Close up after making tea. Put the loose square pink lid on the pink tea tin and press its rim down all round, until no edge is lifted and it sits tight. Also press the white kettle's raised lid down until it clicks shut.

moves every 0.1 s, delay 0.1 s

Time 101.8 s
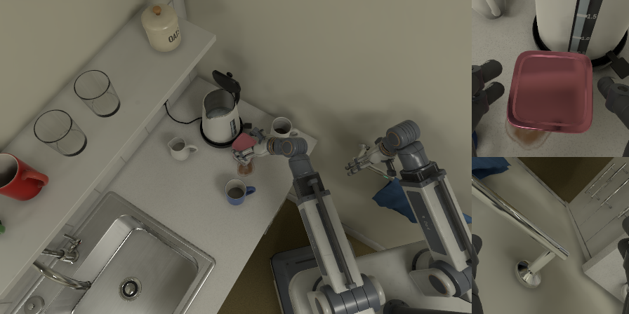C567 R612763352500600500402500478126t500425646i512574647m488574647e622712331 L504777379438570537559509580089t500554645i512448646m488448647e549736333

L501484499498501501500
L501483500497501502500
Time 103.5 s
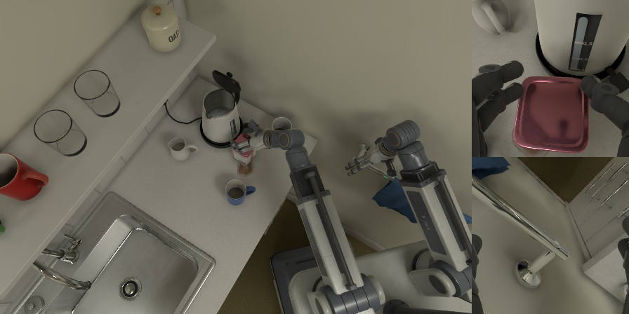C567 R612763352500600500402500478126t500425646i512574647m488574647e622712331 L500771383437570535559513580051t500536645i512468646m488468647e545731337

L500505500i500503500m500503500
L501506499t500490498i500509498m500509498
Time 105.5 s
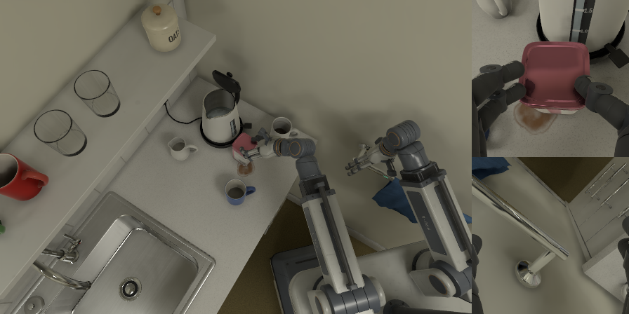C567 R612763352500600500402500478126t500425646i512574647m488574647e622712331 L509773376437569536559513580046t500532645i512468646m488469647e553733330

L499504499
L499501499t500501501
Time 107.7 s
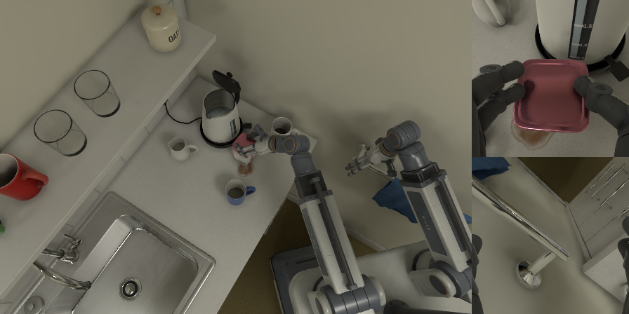C567 R612763352500600500402500478126t500425646i512574647m488574647e622712331 L504773380437569536559513580046t500532645i512468646m488469646e549733334

L500490499
L500487499
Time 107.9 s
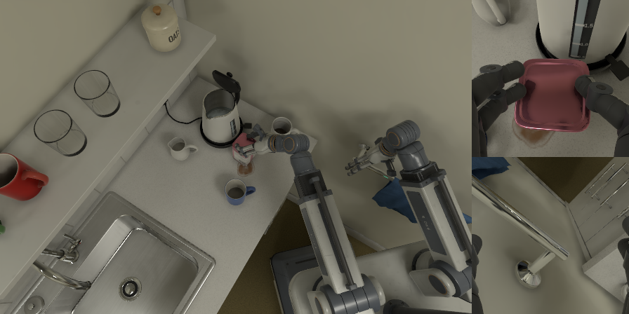C567 R612763352500600500402500478126t500425646i512574647m488574647e622712331 L504772379437569535559513580047t500533646i512468646m488469647e549732334

L500490499t500499499
Lm500500499
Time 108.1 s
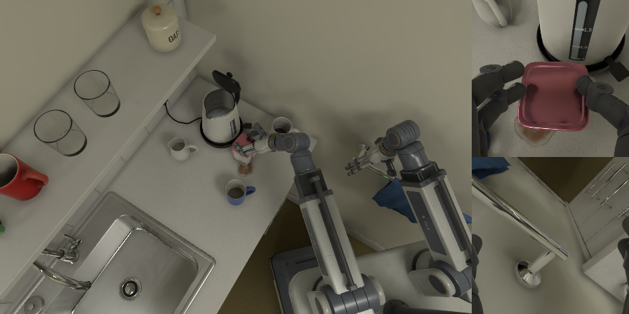C567 R612763352500600500402500478126t500425646i512574647m488574647e622712331 L504770379437570535559513580047t500533646i512468646m488469647e549730334

hold
hold
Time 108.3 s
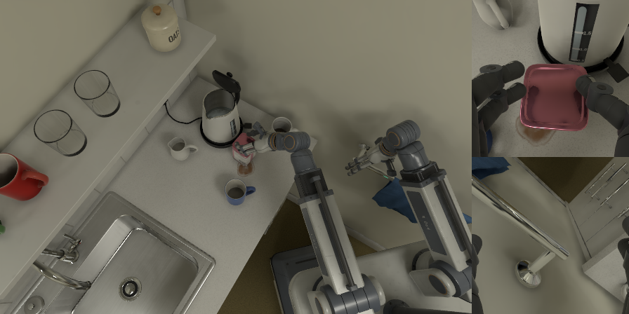C567 R612763352500600500402500478126t500425646i512574647m488574647e622712331 L504769379437570535559513580046t500532645i512468646m488470646e549730334

L501503500m500499500
L501506500
L501508499
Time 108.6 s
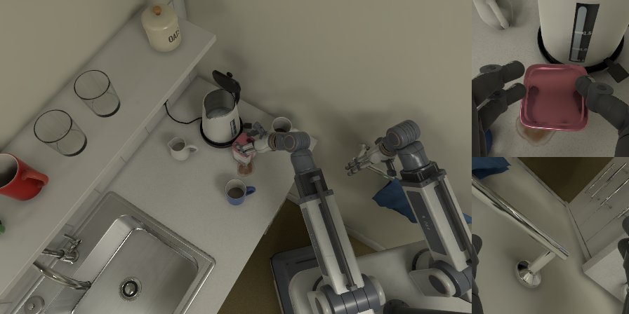C567 R612763352500600500402500478126t500425646i512574647m488574647e622712331 L504770379437570535559514580046t500532645i512468646m488469646e549731334

L501509499
L501509499
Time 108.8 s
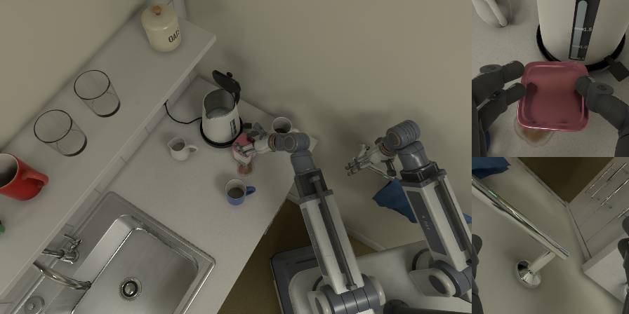C567 R612763352500600500402500478126t500425646i512574647m488574647e622712331 L504772379437570535559513580046t500532645i512468646m488469646e549732334

L500508499
L500509499t500501501
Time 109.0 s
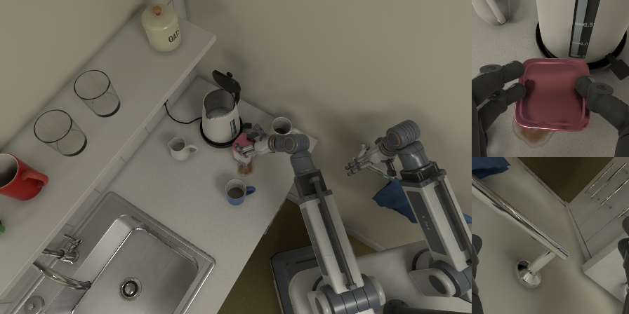C567 R612763352500600500402500478126t500425646i512574647m488574647e622712331 L504773379437569535559513580046t500532645i512468646m488469646e549733334

L500512499
L500513499
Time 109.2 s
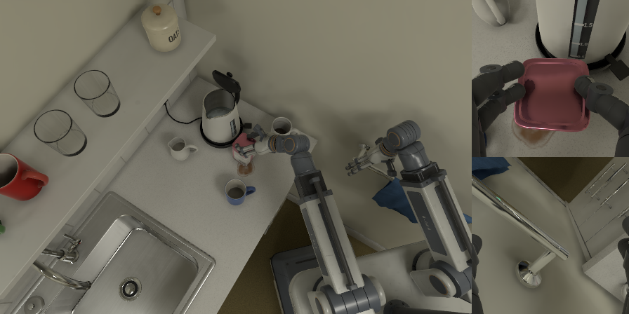C567 R612763352500600500402500478126t500425646i512574647m488574647e622712331 L504773380437569536559513580046t500531645i512468646m488468646e549734334

L499514499
Lm500502501
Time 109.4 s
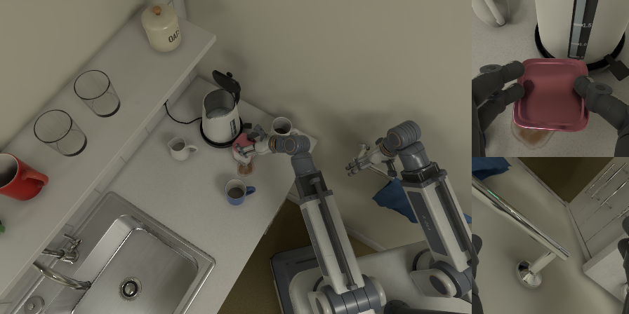C567 R612763352500600500402500478126t500425646i512574647m488574647e622712331 L505773380436568536559513579046t500531645i512468646m488467646e549734334

L499513498t500503501
L499509498
L499503499t500504502m500503501
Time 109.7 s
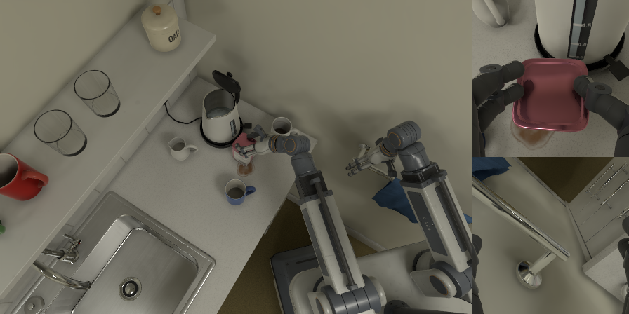C567 R612763352500600500402500478126t500425646i512574647m488574647e622712331 L505773380436568536559513579046t500531645i512468646m488468646e549734334

L499497499
L499492499m500502501
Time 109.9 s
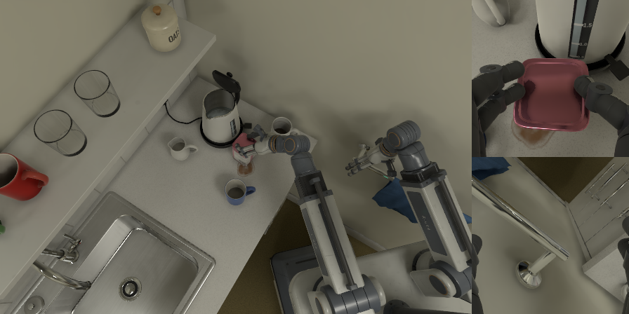C567 R612763352500600500402500478126t500425646i512574647m488574647e622712331 L504773379437569535559513580046t500532645i512468646m488469647e549733334

L500488499t500503501m500501500
L501488499t500499499m500499500
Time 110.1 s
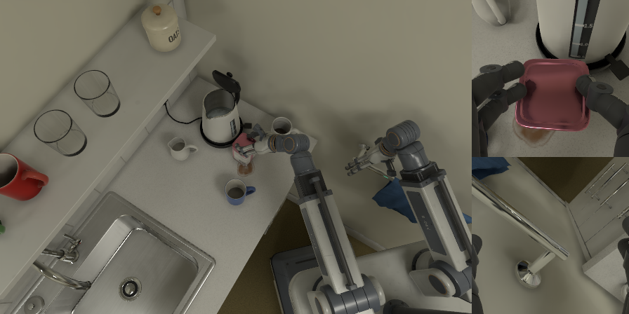C567 R612763352500600500402500478126t500425646i512574647m488574647e622712331 L504772379437570535559513580048t500534647i512468646m488470647e549731334

L501492500
Lt500498499
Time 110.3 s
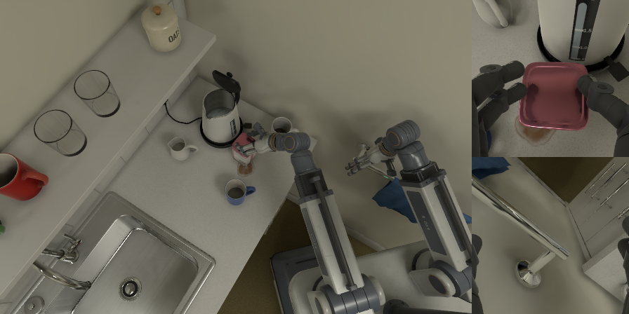C567 R612763352500600500402500478126t500425646i512574647m488574647e622712331 L504769379437570535559513580048t500534646i512468646m488470647e549730334

L500499499
hold
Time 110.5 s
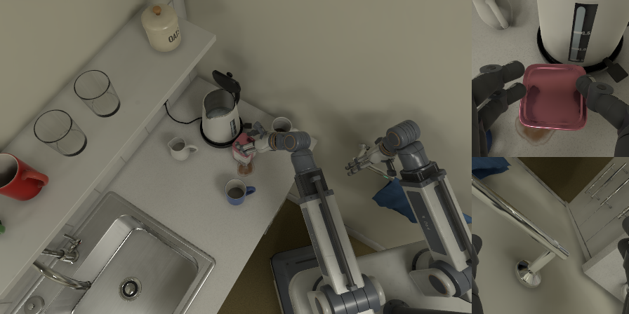C567 R612763352500600500402500478126t500425646i512574647m488574647e622712331 L504769379437570535559513580047t500533646i512468646m488469647e549730334

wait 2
L500502499
L500506499
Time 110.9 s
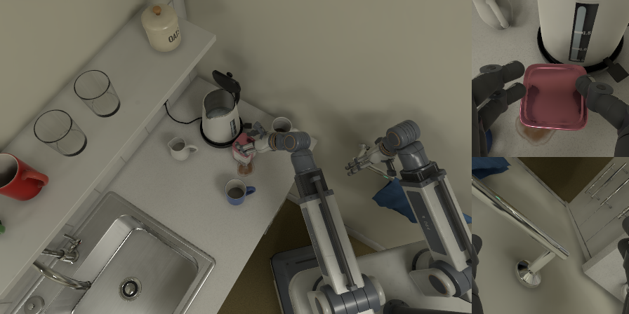C567 R612763352500600500402500478126t500425646i512574647m488574647e622712331 L504770379437570535559513580047t500533646i512468646m488469647e549730334

L500508500
L500507500
